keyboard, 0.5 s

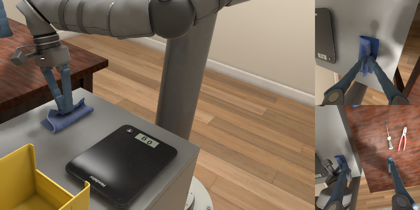R -389 268 724, 0 100 0, -79 0 61, 124. L -195 452 665, 27 94 -21, -74 34 57, 2. Camera 1202, 6 53 85, 99 -12 0

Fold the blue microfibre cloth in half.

L> a2 r4 w2 z31
